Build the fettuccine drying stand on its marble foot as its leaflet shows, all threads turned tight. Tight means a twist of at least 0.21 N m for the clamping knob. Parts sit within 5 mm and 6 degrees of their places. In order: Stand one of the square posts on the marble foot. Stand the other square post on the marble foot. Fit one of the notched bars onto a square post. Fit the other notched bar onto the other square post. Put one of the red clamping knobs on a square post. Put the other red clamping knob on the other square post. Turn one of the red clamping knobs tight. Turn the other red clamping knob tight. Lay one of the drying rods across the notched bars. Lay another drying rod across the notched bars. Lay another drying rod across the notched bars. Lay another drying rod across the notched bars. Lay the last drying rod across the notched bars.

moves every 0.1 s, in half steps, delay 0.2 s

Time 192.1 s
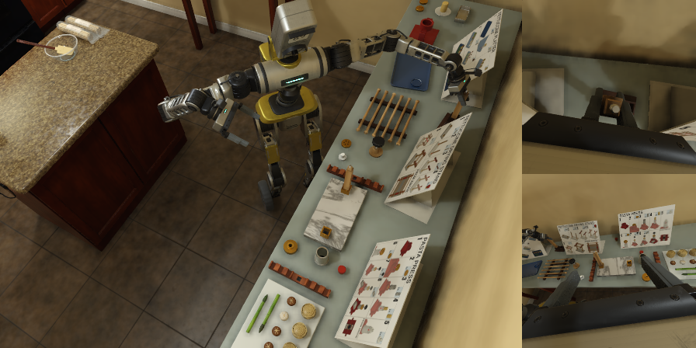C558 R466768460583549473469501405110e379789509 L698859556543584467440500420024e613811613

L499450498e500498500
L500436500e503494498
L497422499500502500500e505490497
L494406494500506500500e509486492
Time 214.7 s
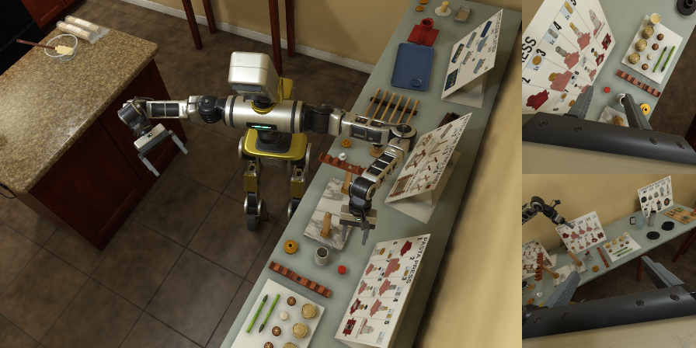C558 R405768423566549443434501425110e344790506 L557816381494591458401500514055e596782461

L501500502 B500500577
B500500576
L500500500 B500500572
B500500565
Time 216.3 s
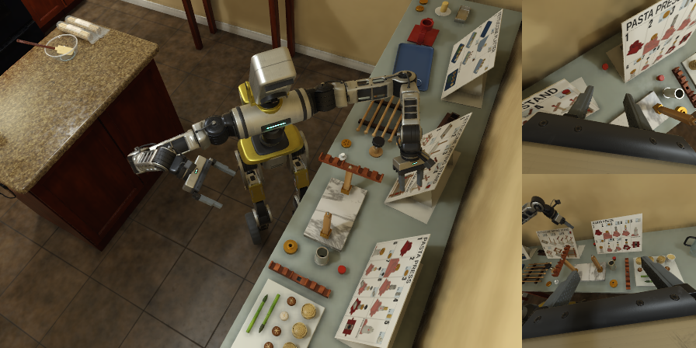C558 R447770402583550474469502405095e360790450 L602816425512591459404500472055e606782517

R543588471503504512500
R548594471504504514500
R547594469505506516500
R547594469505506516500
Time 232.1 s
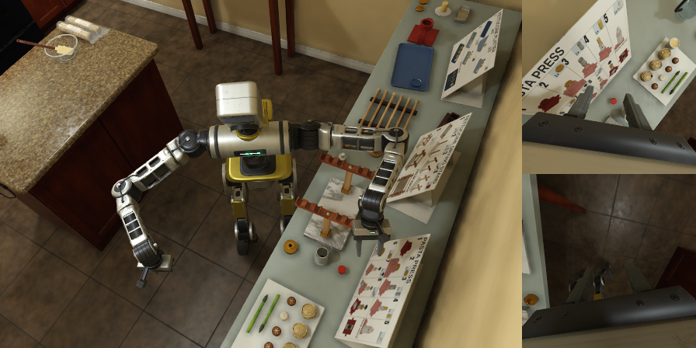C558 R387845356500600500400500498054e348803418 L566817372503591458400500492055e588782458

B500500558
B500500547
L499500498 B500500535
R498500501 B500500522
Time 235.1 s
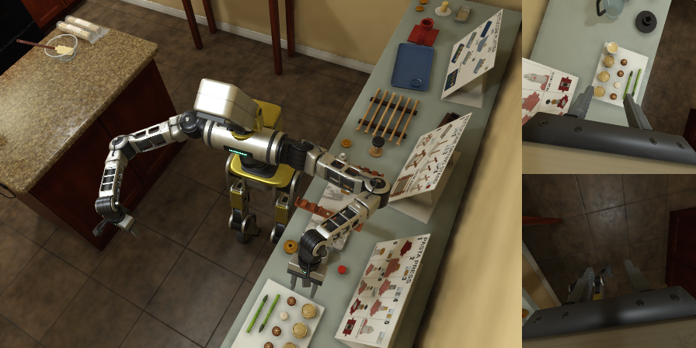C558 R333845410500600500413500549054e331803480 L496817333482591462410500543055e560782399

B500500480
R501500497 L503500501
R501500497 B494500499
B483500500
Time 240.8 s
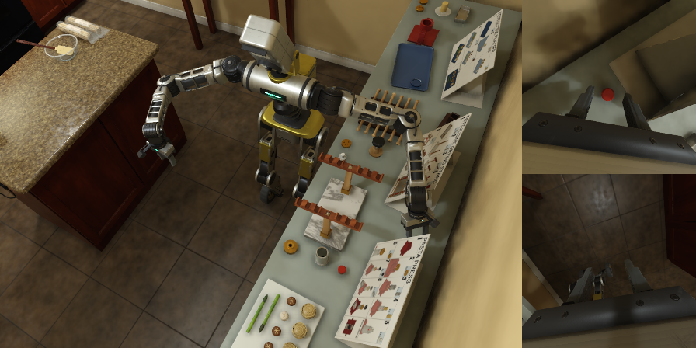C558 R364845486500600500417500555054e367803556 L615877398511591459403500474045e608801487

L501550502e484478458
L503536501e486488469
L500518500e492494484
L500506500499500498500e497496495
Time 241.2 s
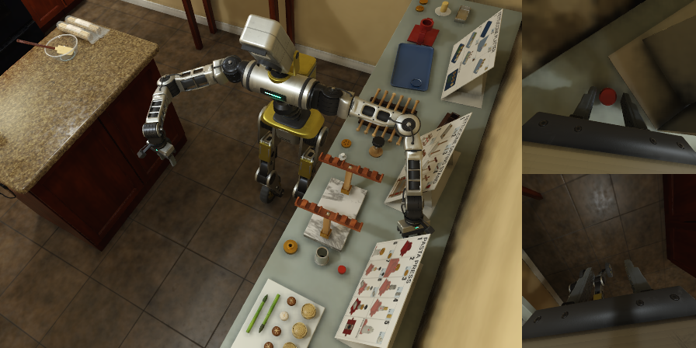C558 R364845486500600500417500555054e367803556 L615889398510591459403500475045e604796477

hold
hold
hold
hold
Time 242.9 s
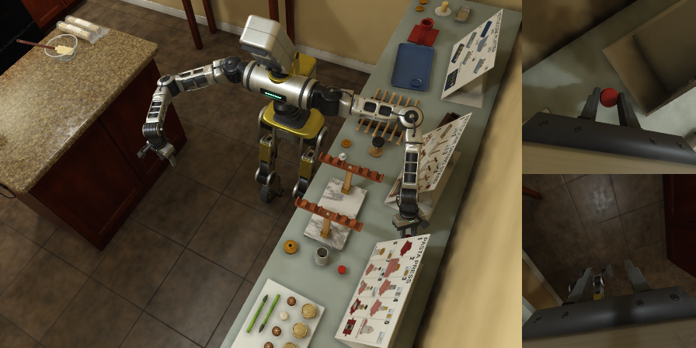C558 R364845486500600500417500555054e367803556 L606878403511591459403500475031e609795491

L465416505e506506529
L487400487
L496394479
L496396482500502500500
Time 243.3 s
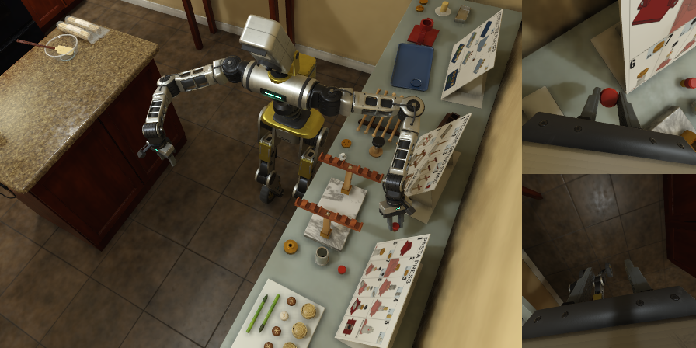C558 R364845486500600500417500555054e367803556 L595862408511591459403500475031e611795497

L486398485500504500500
L464412499500508500500
L433434513500516500500e499508494
L410456525500522500500
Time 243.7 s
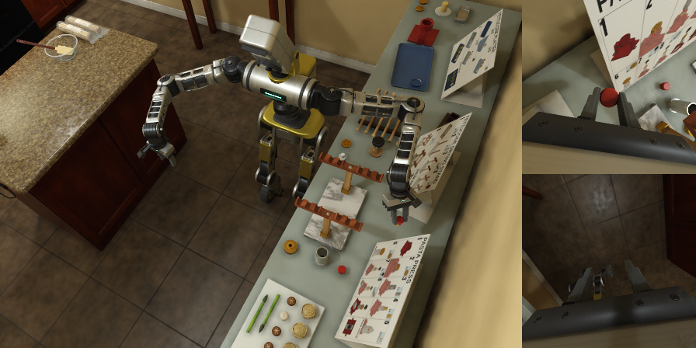C558 R364845486500600500417500555054e367803556 L593840405510591459403500477031e611794495

L398470530500526500500
L394480530500528500500
L392482531501530502500
L392484531501532502500
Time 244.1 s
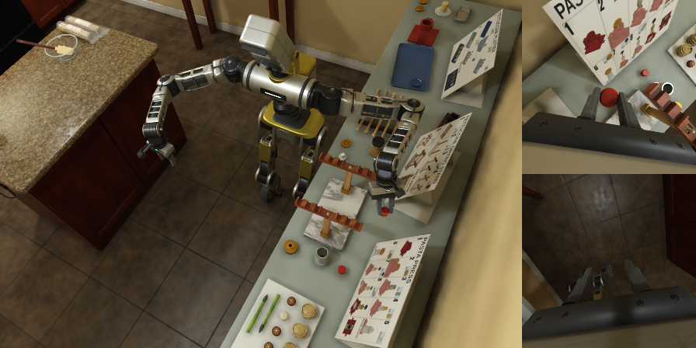C558 R364845486500600500417500555054e367803556 L571830411502590457400501497031e610794492

L392484531500534500500
L393484533500534500500
L393486533501534502500
L392484531501534502500
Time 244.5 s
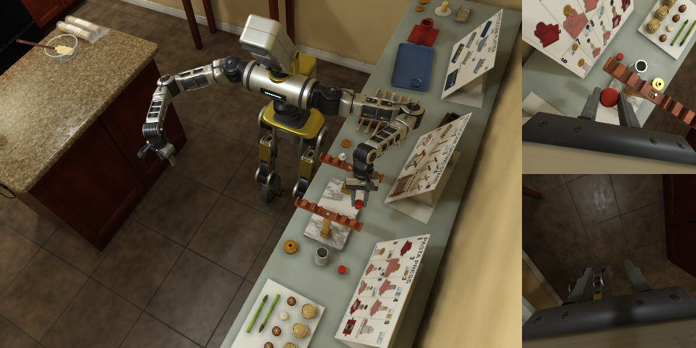C558 R364845486500600500417500555054e367803556 L551827417493591458402501518031e607792484

L393484533500534500500
L393484533500536500500
L393484533501536502500
L393484533501534502500e445482430
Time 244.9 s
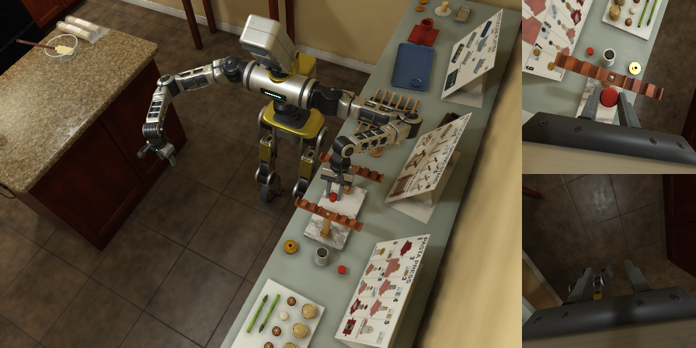C558 R364845486500600500417500555054e367803556 L528824424483591461409501542031e600790471

L393484536500532500500e437476428
L393484533498530501500e427472432
L393484533500530500500
L396484534501528502500
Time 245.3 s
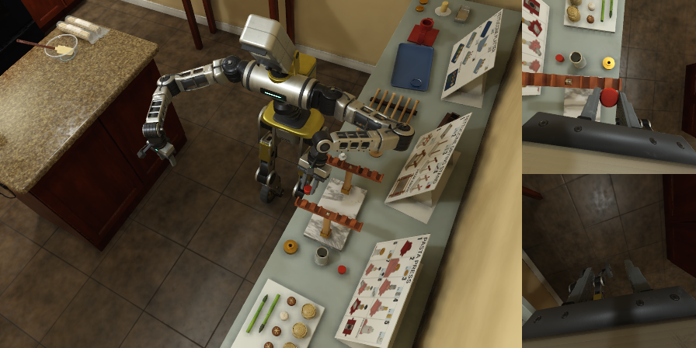C558 R364845486500600500417500555054e367803556 L502820432473591468424500565031e587785455

L401486533501524502500
L412488529498520501500
L426488525498516501500
L451492516501510502500
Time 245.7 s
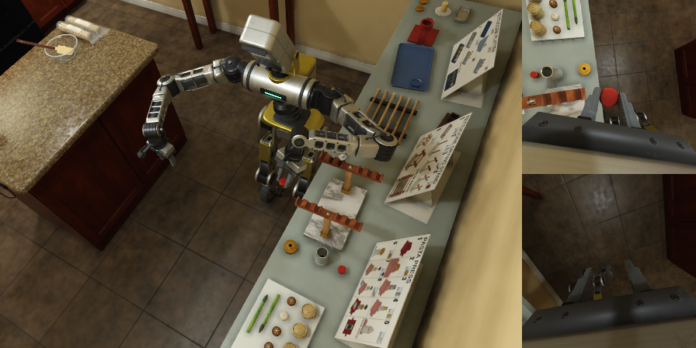C558 R364845486500600500417500555054e367803556 L481817438468591473437500578031e569781444

L478496506
L496498500500502500500
hold
hold
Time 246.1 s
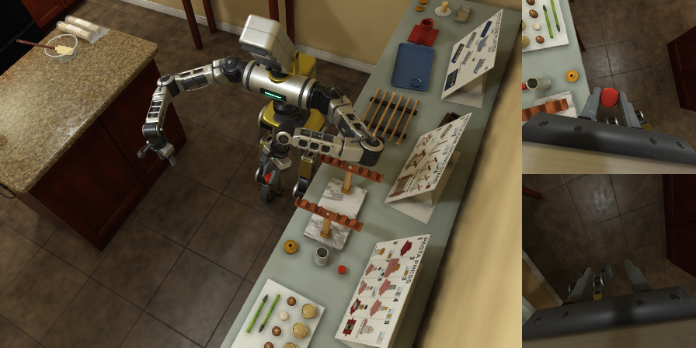C558 R364845486500600500417500555054e367803556 L474816441466591475441500581031e562780441

B504500498
B514500492
B528500483
B541499475
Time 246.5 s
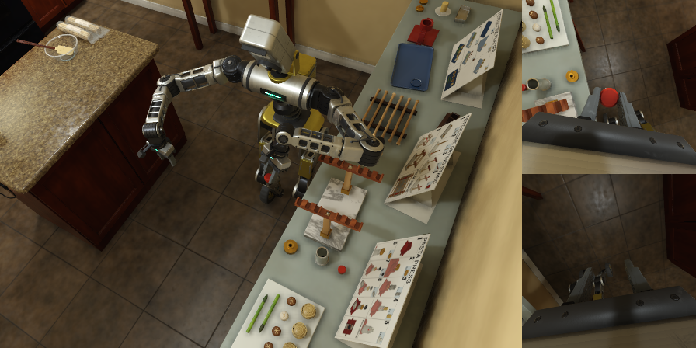C558 R362844485500600500417500556054e366803556 L473816439466591475442500582031e560780439

R496504498 B552498468
L497502499 B558498464
B561498463
R500500500 B559498464
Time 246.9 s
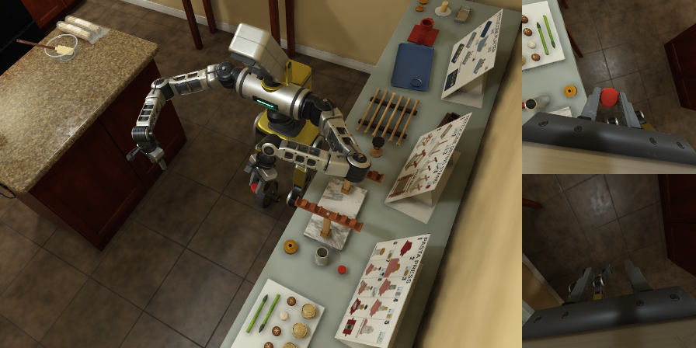C558 R346845480500600500423500563054e356803550 L452816424464591479450500586031e539780416

B554498467
B544499473
B532500480
B518500488
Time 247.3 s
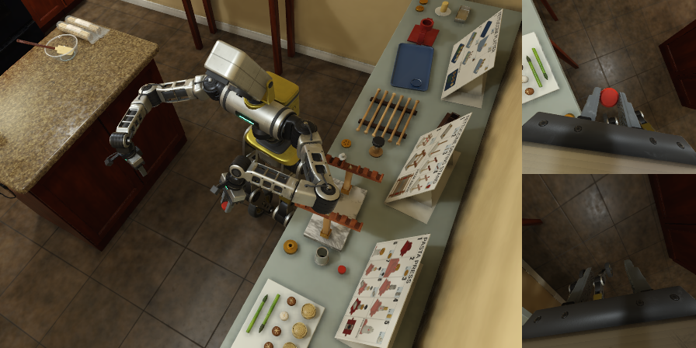C558 R329845475500600500429500570054e345803543 L429817410462591482457500591031e514780392

B506500497
L504496502 B499500505
R503498501 B498500512
B499500518
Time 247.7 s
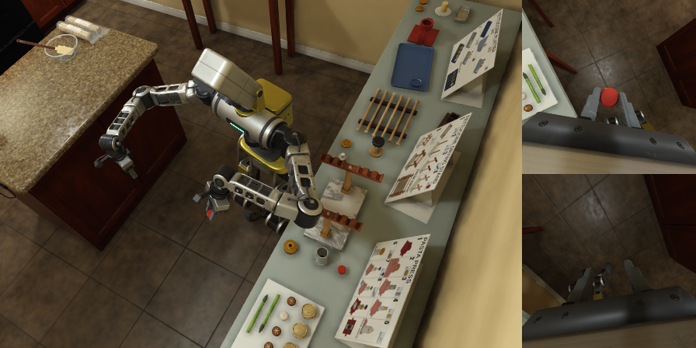C558 R324845473500600500430500572054e342803542 L423816406462591483460500592031e509780388

B500500524
R499500498 B500500530
B499500535
R501500497 L502500499 B499500541
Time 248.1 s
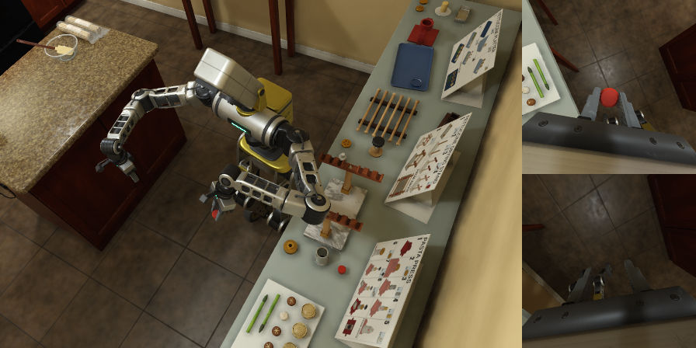C558 R327845466500600500426500568054e341803533 L429816404463591481455500589031e518780391

B499500547
B499500552
B498500556
L501500502 B498499561
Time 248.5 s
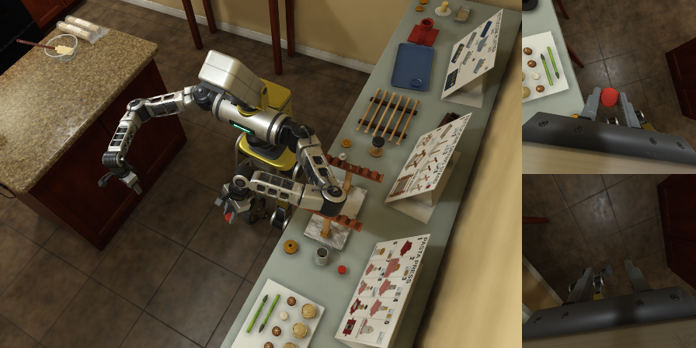C558 R334845448500600500418500558054e339803516 L443816400465591476443500583031e534780400

B498499566
R502500499 B498500570
L502500499 B498500573
B498500576
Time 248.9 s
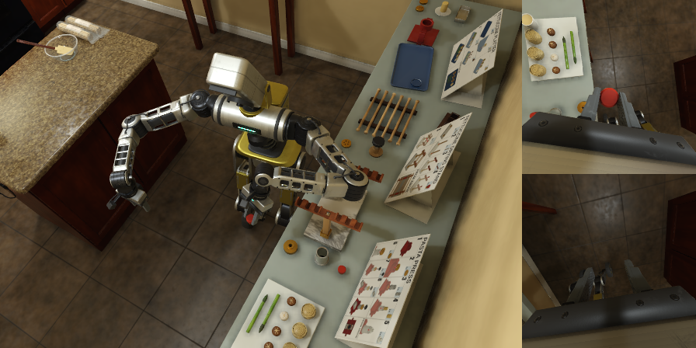C558 R347845425500600500409500541054e340803492 L464816399470591470429500571031e553780416

B498500579
B498500582
B497500584
B497500585
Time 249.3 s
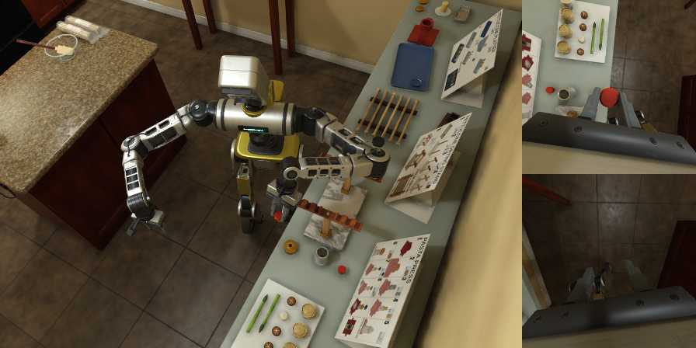C558 R370845401500600500402500519054e347803463 L489816402478591464415500552031e573780440

B497500586
R500500500 B498499586
B498499586
B498500586
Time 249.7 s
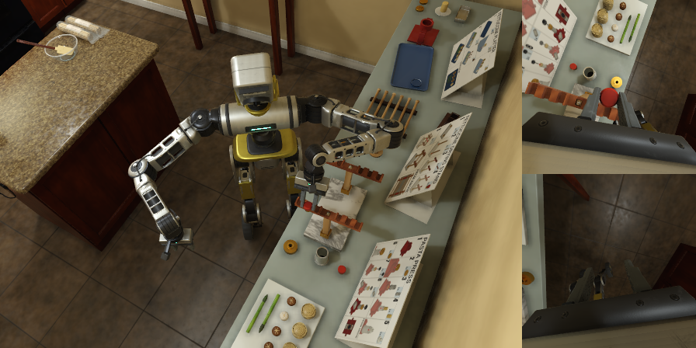C558 R401845381500600500400500494054e363803435 L516816412488591460404500529031e587780470

B497500586
B497500584
B498500582
B498500580
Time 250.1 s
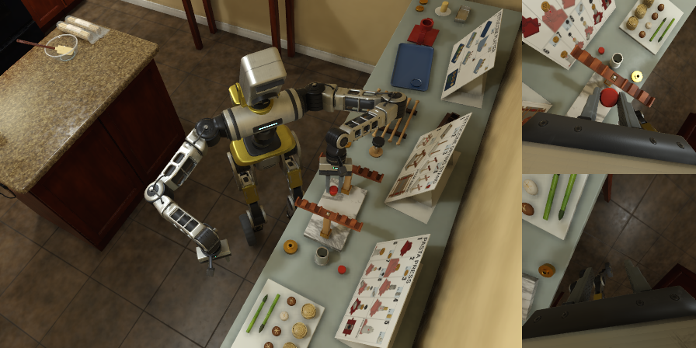C558 R440845368500600500406500465054e385803413 L542816431500591458400500500031e593780503

B498500578
B498500574
B498500571
B498500567
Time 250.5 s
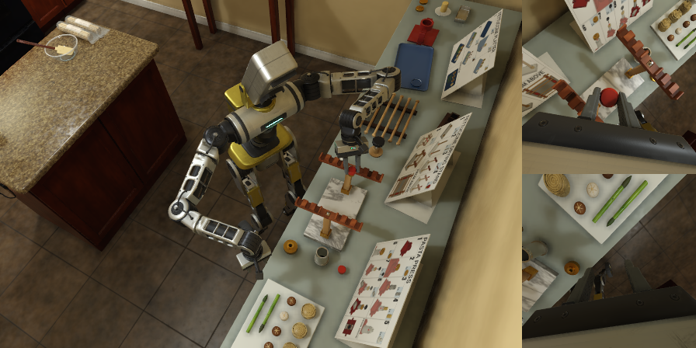C558 R470845367499600500415500447054e410803397 L556816449508591459402500480031e591780533

B498500563
B498500558
R497500499 B498500554
B498500548
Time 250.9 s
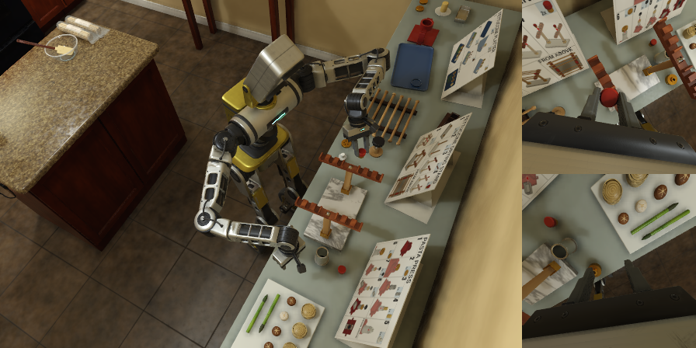C558 R500845372499600500429500430054e432803389 L567816471517591462409500459031e584780557

L499500498 B499500543
B499500537
B499500532
B499500526
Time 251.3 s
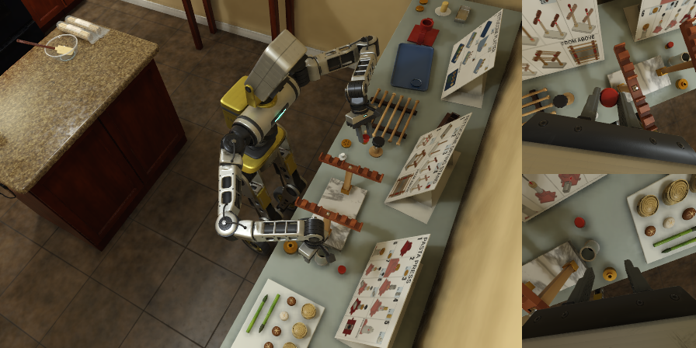C558 R516845377500600500438500422054e448803386 L571816483522591464414500449031e577780573

B500500520
R499500498 B500500513
L501500497 B500500507
R497500499 L499498498
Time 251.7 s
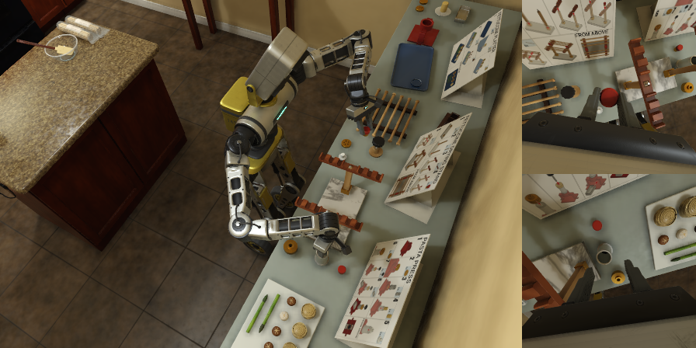C558 R526845381500600500443500418054e456803385 L572816491524591466418500443031e573780580

hold
hold
L500500500
hold
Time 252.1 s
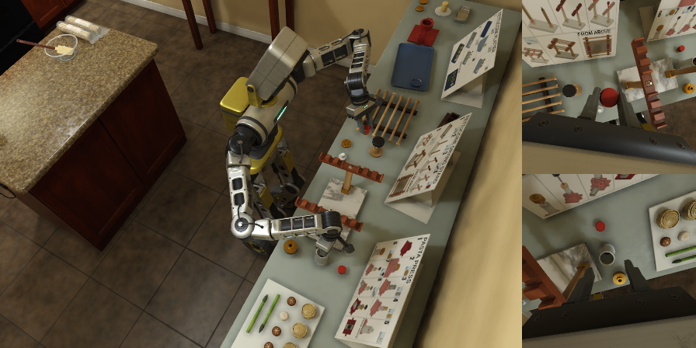C558 R526845381500600500444500417054e456803385 L572816492524591466419500442031e572780580

hold
R515526493500480500500
R530554488500460500500
R538570486500444500500
R539570483500436500500
R539572483500432500500
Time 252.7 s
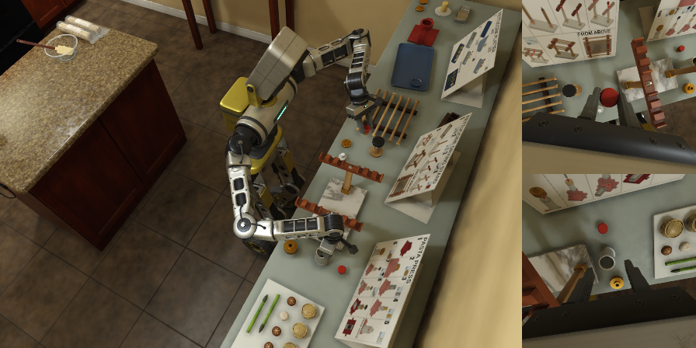C558 R532854379499600500467500406054e460806386 L573816492524591466419500442031e573780580

R541572482500434500500
R537566484499444498500
R530554488499456498500
R519530493497476499500
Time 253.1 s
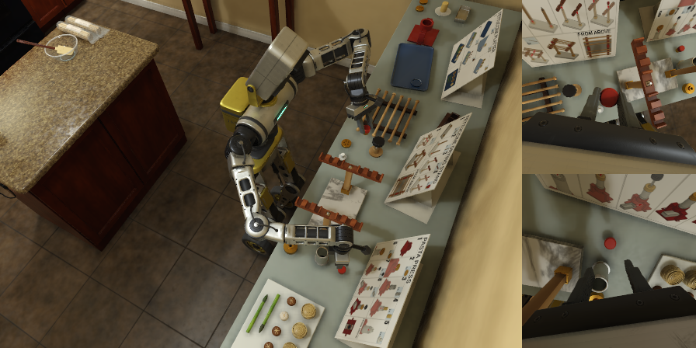C558 R539867376499600500508501400054e470811390 L572816492524591466419500442031e573780580

hold
hold
hold
R497528499502500499490
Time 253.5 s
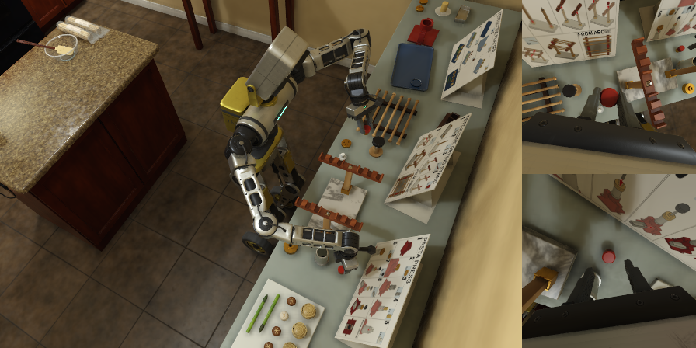C558 R542873375499600499523499403054e473812391 L572816492524591466419500442031e573780580

R496556500
R496568500
R500562500
R500550500
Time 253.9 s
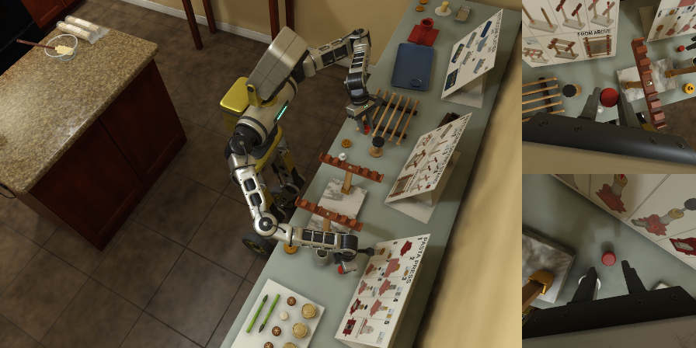C558 R542881375499600500523500403044e473816392 L572816492524591466419500442031e572780580

R500536500
R499518498
hold
hold
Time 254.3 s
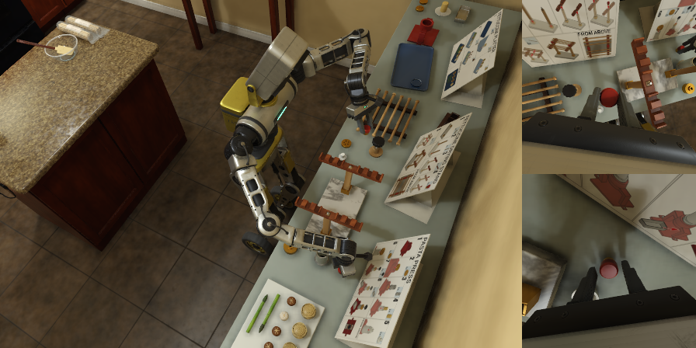C558 R542890375499600500523500403044e474819394 L572816492524591466419500442031e572780580

R500500500499500498460
R500500500502500499460
R500500500502500499464
R500500500500500500500
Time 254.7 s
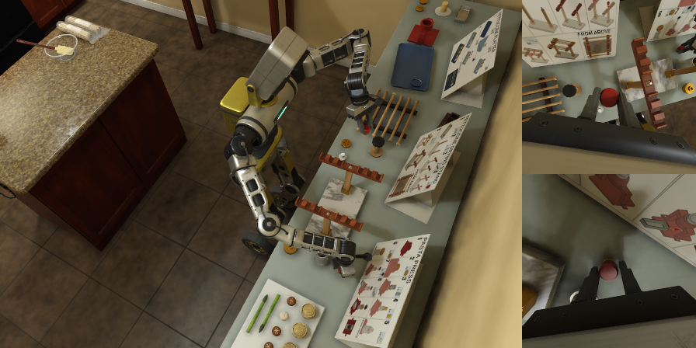C558 R542890375500600500523500403031e474819394 L572816492524591466419500442031e572780580

R500496500 L498500497
R500478500 L487506480500504500500
R500454500500498500500 L476512461500510500500
R500428500500488500500 L466518441500518500500
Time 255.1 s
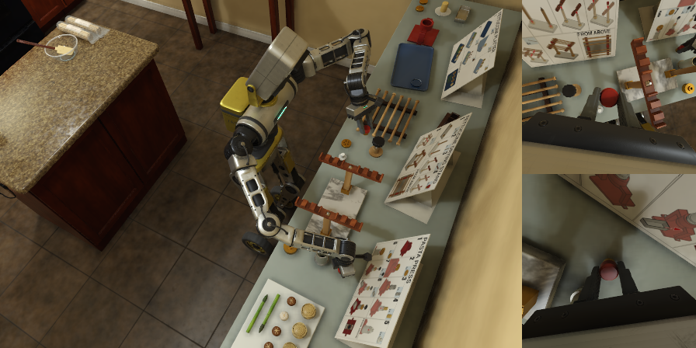C558 R542887375500600500524500403030e474818394 L571817489524591465417500444031e573780578

R500408500500474500500 L459524429500522500500
R500396500500450500500 L455528427500524500500
R501392502501428502500 L456530429499526498500
R499394503501416502500 L462528439497522499500
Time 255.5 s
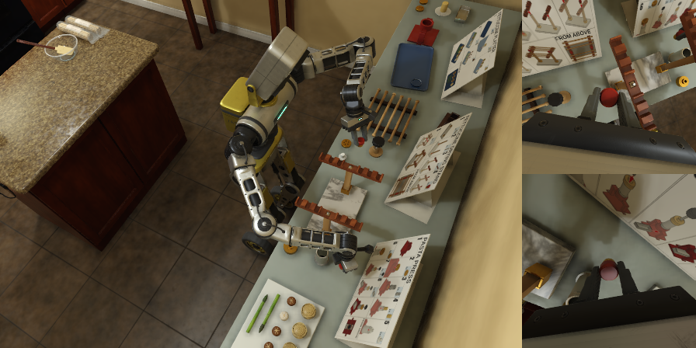C558 R542867375500600500549499413030e471811390 L562822474518591462409500458031e576781564

R498400508500412500500 L471528452498516501500e501508452
R494404513500410500500 L480526468500512500500
R494408520500410500500 L486522478500508500500
R490416530501410502500 L493514488
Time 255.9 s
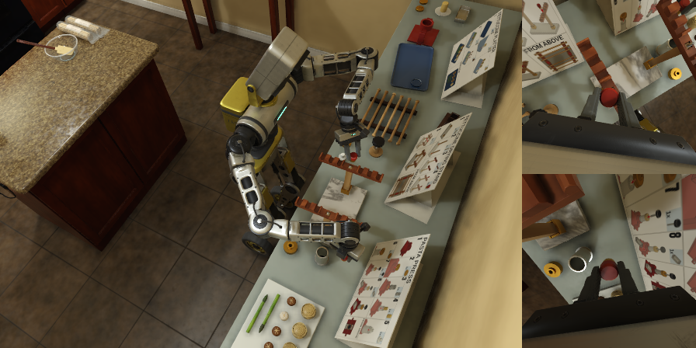C558 R541849377501600500589499453030e470802388 L557828465514591460405500468031e577783553

R486424542501410502500
R483434555500410500500
R479446569500410500500e484468493
R473464582500410500500e482472494
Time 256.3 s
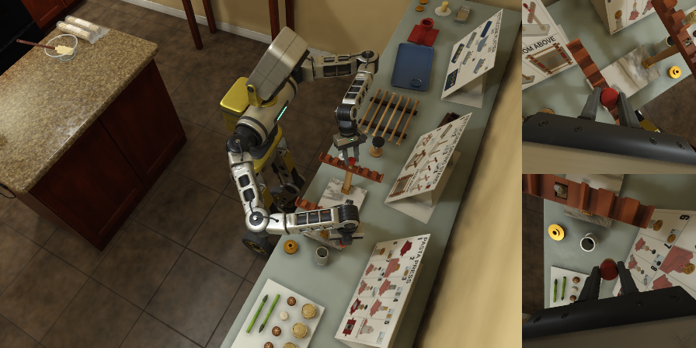C558 R538832385501600500598500519030e468795387 L556830464513591460405500469031e577784551

R470480592501412502500e481474495 Le500500500
R470494592501420502500e486484497
R473502582501434502500e494496499
R481514561503452501500e497504499
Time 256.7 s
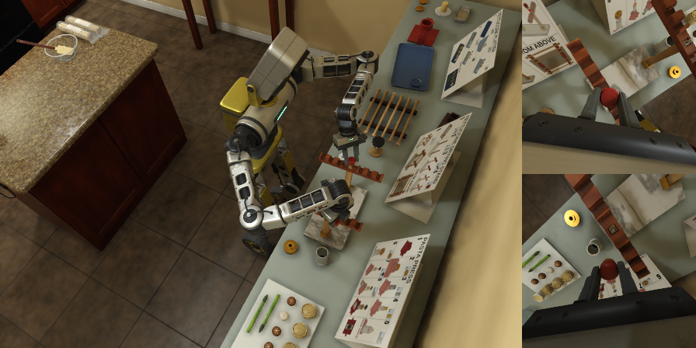C558 R531827406500600499563500578030e465790386 L556830464513591460405500469031e577784552

R489522540503468501500
R494516520501484502500
hold
R500500500
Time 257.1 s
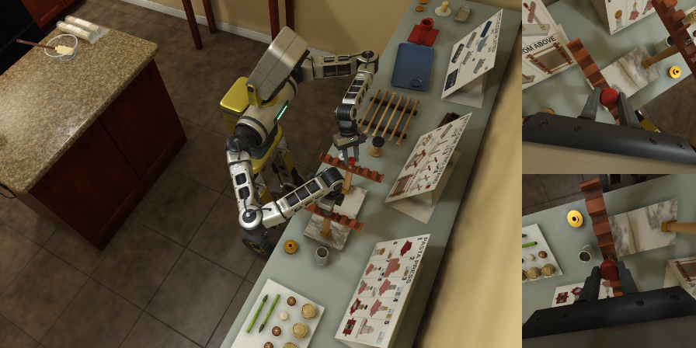C558 R529830413500600500546500589030e464791386 L556830464513591460405500469031e577784552

hold
R500502500 L500502500
R500512500 L500510500500502500500
R500522500501500497500 L500520500
R500524500 L500522500
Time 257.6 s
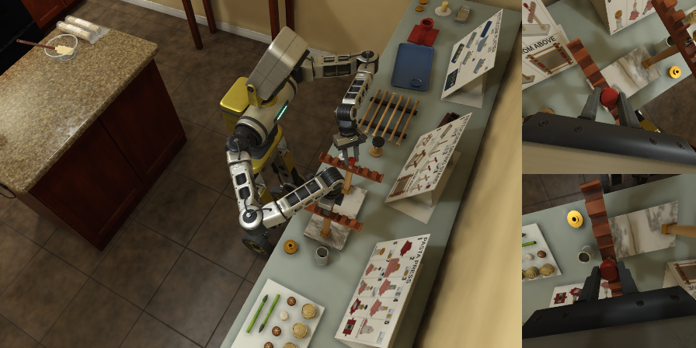C558 R529831413500600500546500589030e464791386 L556831464513591460405500470031e577785552

R500518500 L500518500
R502510499 L500510500
hold
R502504499 L502504499500500500500
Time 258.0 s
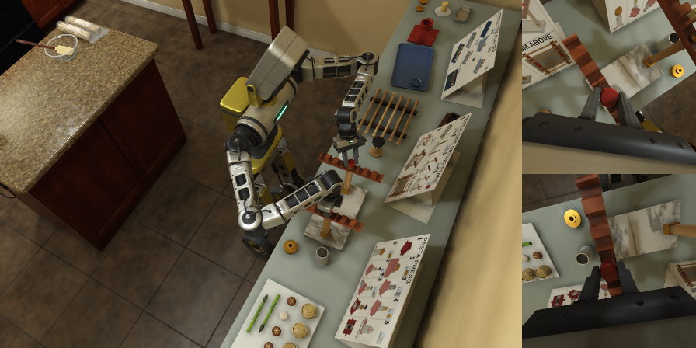C558 R529834413501600500546499589030e463793386 L556834464513591460405500470031e577787552

hold
L502506499500500500515
hold
hold
hold
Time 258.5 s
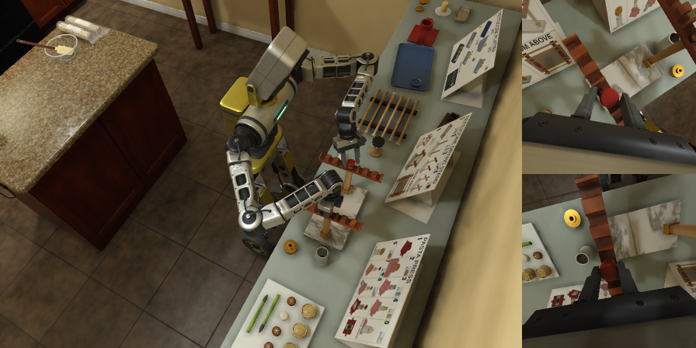C558 R529834413501600500546499589030e464793386 L556834464513591460405500470046e577787552

R500504500 L500498500503500501500
L499498503518500506500
L499500503532500511500
L498500504541500513500
L498498504541500513500
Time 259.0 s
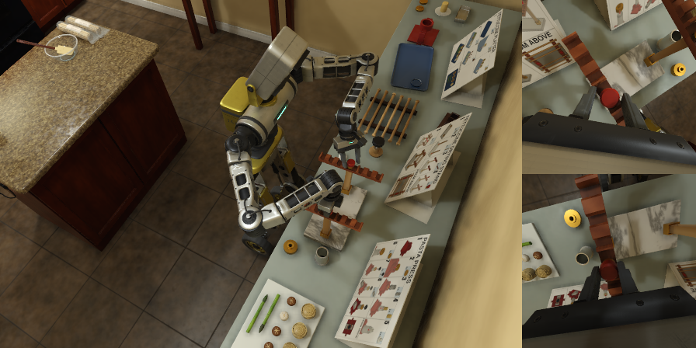C558 R529834413501600500546500589030e464793386 L556834464509595471405500470046e577785547

L499498503537500510500
L500500500530500510500
L501500497518500506500
hold
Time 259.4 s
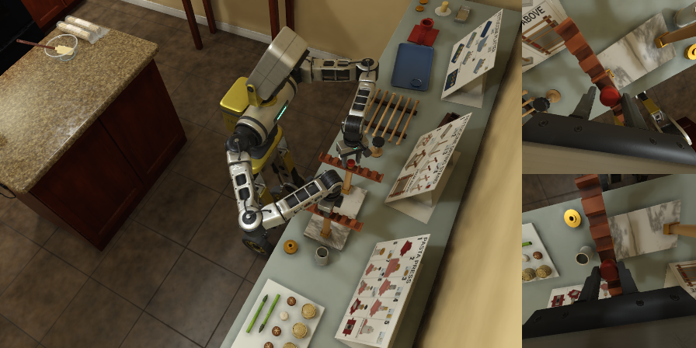C558 R529834413501600500546500589030e464793386 L556834465501600497405500470046e574783535

hold
hold
L500500500500500500473
hold
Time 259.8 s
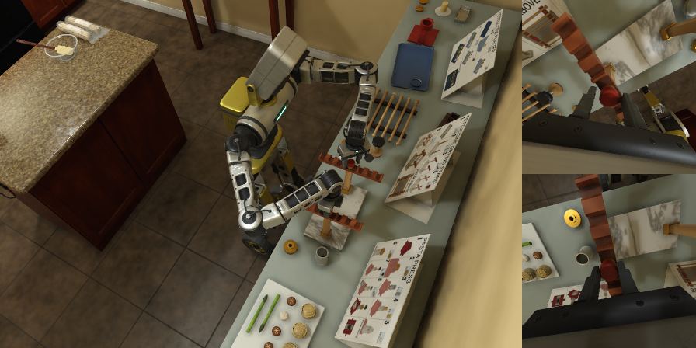C558 R529834413501600500546500589030e464793386 L556834464500600500405500470046e574782534

hold
hold
R500504500500524500500 L502500499500516500500
R500504500500564500500 L502500499500544500500
